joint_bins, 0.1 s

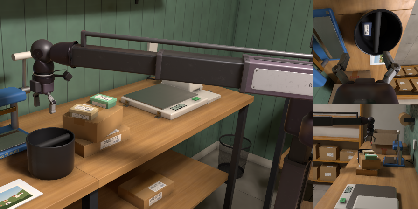R joints 61 226 239 0 -90 -60, 508 -828 1105, 0 -1 -100, 1 100 -1, 70. Torso joints 800. Camera 1217 136 1581, -76 -55 -35, -61 79 7

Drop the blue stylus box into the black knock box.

128 128 128 128 128 128 255 127
